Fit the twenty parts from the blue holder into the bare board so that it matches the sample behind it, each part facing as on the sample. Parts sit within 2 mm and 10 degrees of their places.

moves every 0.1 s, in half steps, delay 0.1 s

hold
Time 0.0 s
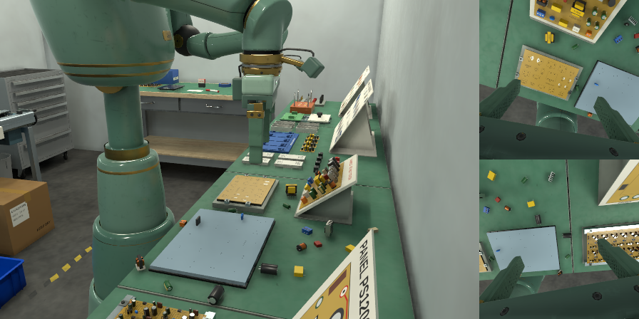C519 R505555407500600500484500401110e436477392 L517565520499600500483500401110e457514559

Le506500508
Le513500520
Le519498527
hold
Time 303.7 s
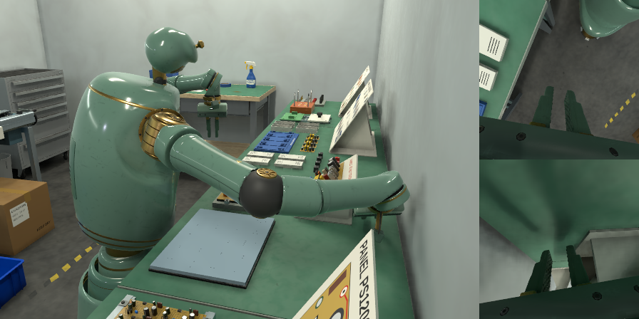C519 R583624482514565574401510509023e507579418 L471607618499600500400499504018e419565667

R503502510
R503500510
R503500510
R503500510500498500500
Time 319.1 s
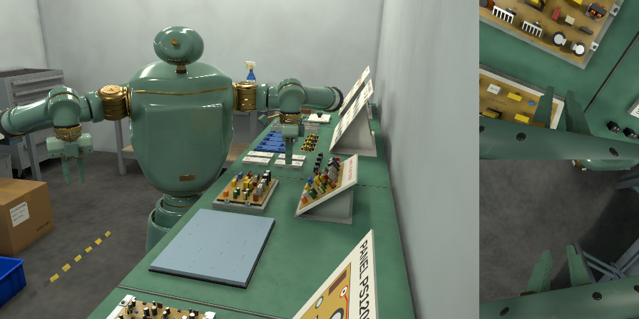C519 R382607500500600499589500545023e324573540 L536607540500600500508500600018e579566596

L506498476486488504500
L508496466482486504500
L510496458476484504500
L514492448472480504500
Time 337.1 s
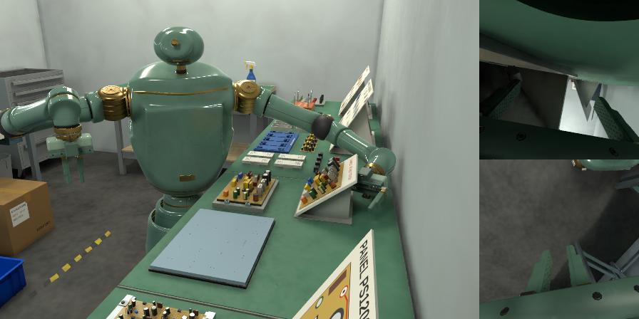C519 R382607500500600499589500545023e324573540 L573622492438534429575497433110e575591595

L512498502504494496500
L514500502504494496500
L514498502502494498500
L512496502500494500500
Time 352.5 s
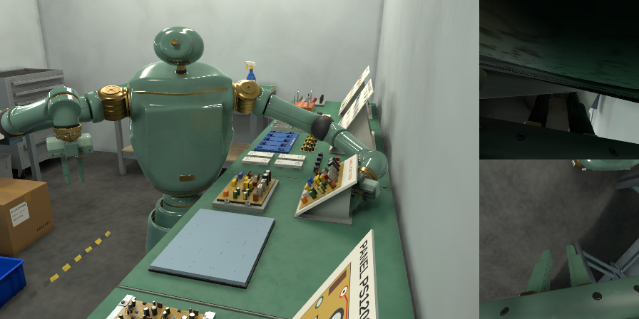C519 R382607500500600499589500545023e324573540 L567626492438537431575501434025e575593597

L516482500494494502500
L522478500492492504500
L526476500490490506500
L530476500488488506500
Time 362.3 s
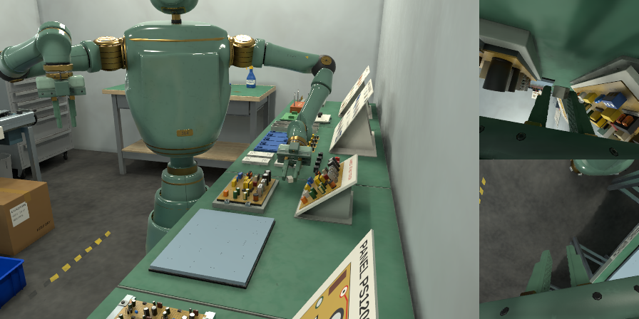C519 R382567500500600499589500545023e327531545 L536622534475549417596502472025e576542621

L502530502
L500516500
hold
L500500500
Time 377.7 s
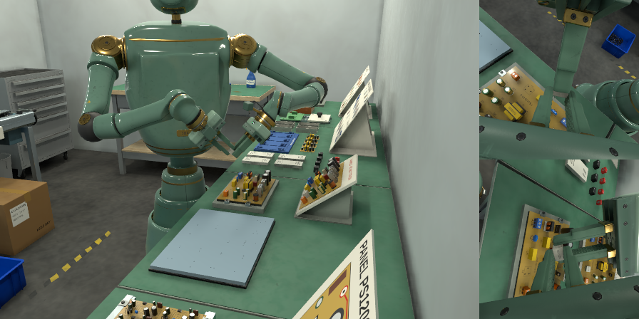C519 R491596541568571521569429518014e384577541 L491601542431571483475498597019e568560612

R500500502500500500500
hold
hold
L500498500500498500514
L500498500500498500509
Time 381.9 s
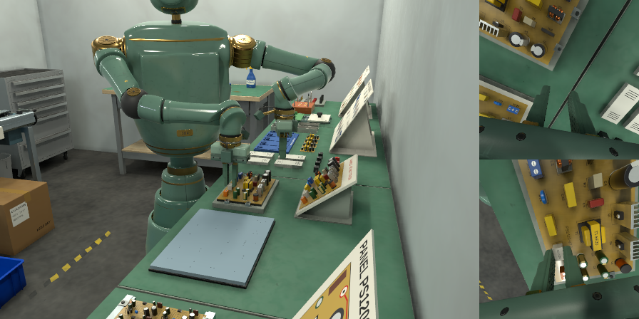C519 R490620526499600499596501471014e419558539 L532607557499600501505499600028e575543615

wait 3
R498500500502500502500
hold
R498500500
R498500500
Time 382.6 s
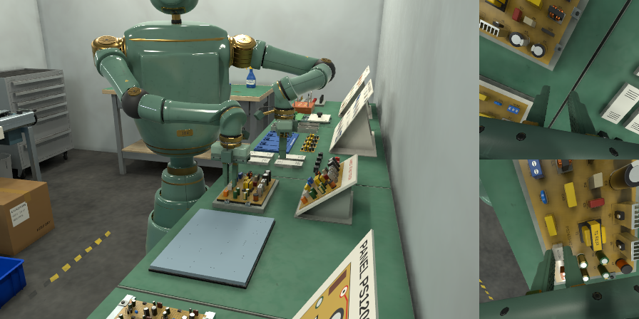C519 R490620526498600500596502471014e420558539 L532607557499600501505499600028e575543615

R498502500
R500504500
R500506500
R500506500
hold
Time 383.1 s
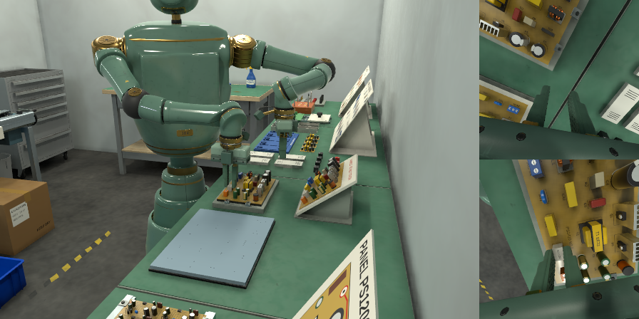C519 R490621526498600500596502471014e420559540 L532607557499600501505499600028e575543615

hold
R500500500
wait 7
R500500500500500500532 L500500500500500500540
L500500500500500500540
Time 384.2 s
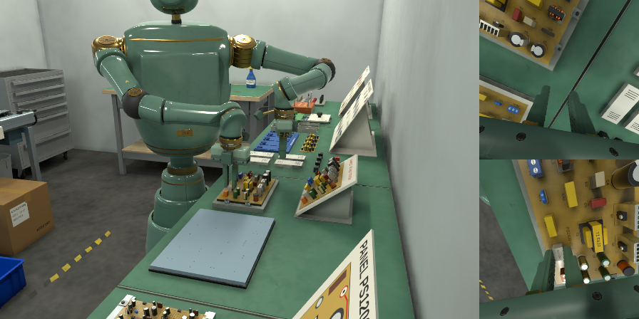C519 R490621526498600500596502471018e420559540 L532607557499600501505499600036e575543615

L500498500500500500534
hold
R498496502
R498490502 L498500502
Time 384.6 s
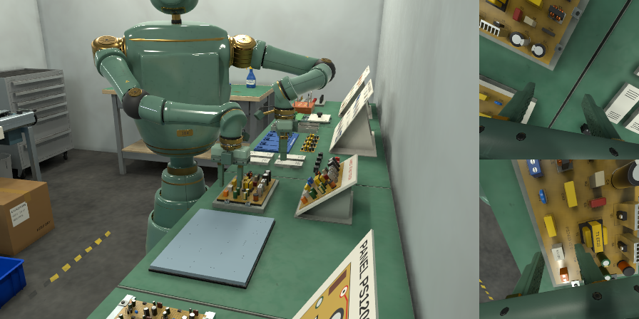C519 R490621526498600500596502471046e420559540 L532607557499600501505499600070e575543615

R494482500
R476468498
R452458496
R420464492
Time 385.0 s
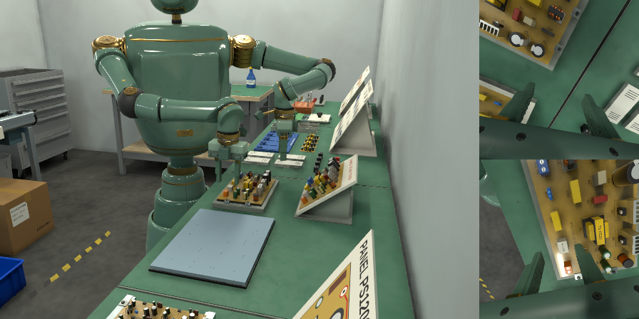C519 R485615525498600500596501471046e414557536 L532607557498600501505499600070e575543615

R392478492
R376486492
R370490490
R370490490
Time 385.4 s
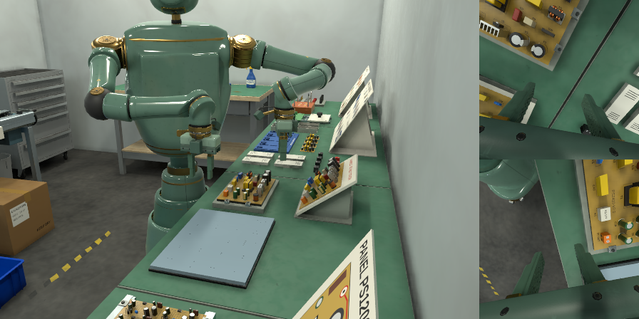C519 R462611523499600499596501471046e389556529 L532607557498600501505499600070e575543615

R370492492500498500500
R368492492
R368492490
R368490490
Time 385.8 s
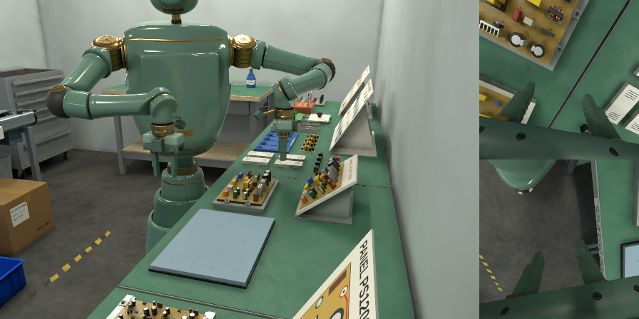C519 R435610521500600499596500472046e362554531 L532607557498600501505499600070e575543615

R370490490
R370490490e386484552
R370492492
R370492492500500500500
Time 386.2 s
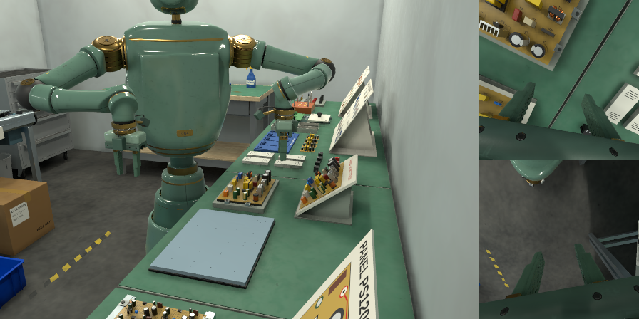C519 R408608519500600499596500472046e338550541 L532607557498600501505499600070e575543615

R372490490
R384492490
R404494492
R438496496
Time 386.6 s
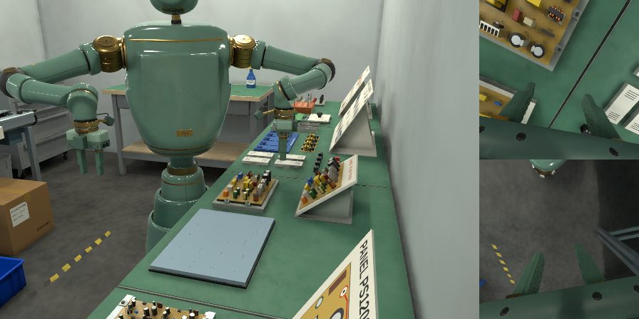C519 R384607517500600499596499472046e322543555 L532607557499600501505499600070e575543615

R466496498
R486498498500500500500
hold
hold
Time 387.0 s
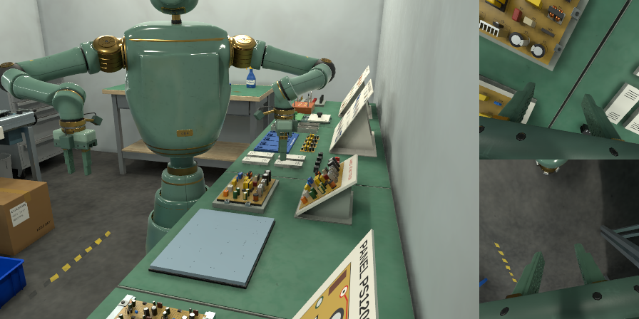C519 R379606516500600499596499472046e319541557 L532607557499600501505499600070e575543615

R500498502
R500498502500500500540 L500500502500500500540
R500498502500500500540
R500500500500500500540
R500500500500500500524 L500498500
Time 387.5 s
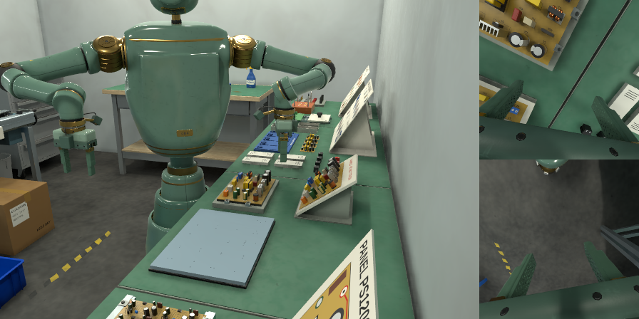C519 R379606516500600499596499472086e319541558 L532607557499600501505499600110e575543615

hold
hold
hold
hold
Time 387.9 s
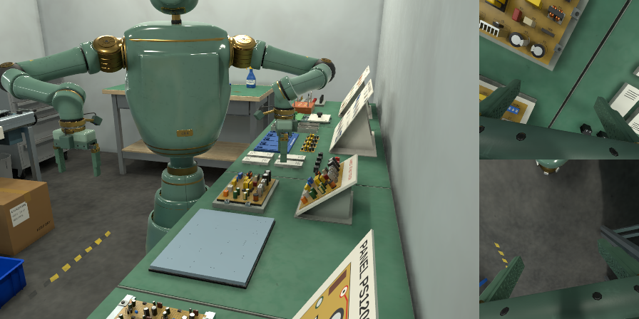C519 R379606516500600499596499472110e319541557 L532607557499600501505499600110e575543615

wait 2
L500496504
L502488506
L508470514
L514452524
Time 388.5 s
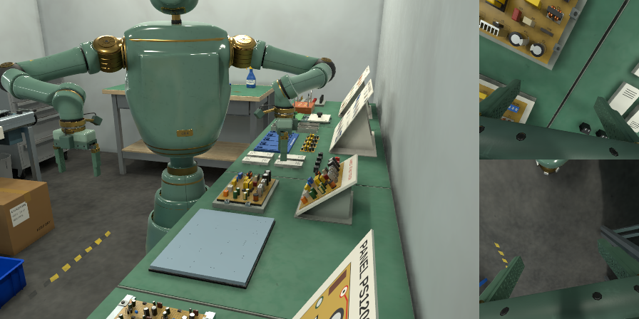C519 R379606516500600499596499472110e319541557 L533604558499600501505499600110e575542616

L518434534
L520424540
L520430536
L516442530
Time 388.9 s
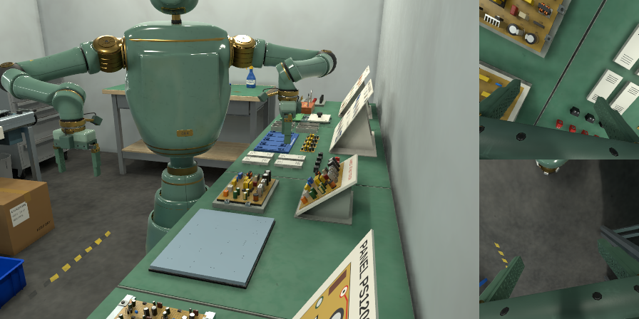C519 R379606516500600499596499472110e319541557 L537590566499600500505500600110e578534625

L510462520
L506480510
L504492504
hold
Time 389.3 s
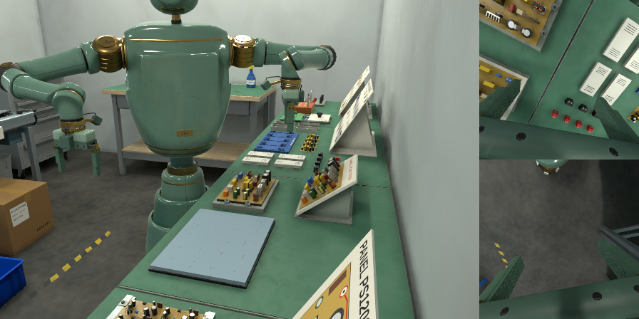C519 R379606516500600499596499472110e319541557 L538585568499600501505500600110e578532629

hold
hold
hold
hold
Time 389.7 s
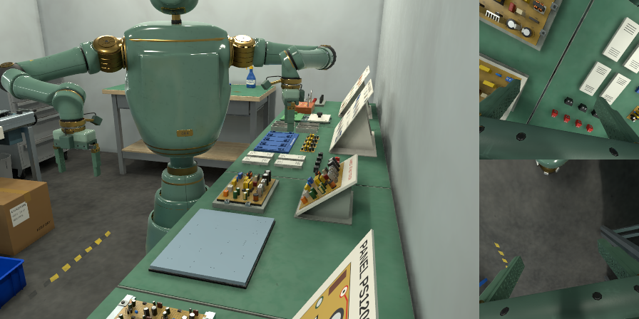C519 R379606516500600499596499472110e319541557 L538585568499600501505499600110e578532629

hold
hold
hold
hold
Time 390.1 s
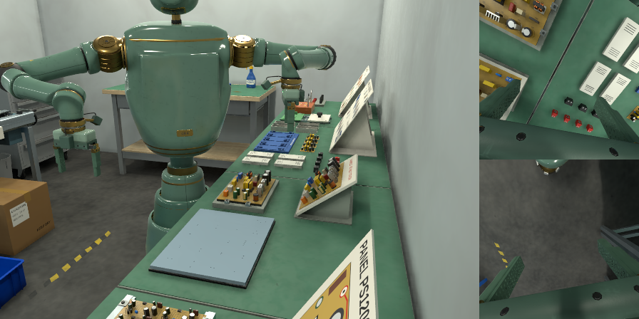C519 R379606516500600499596499472110e319541557 L538585568499600501505499600110e578532629

done
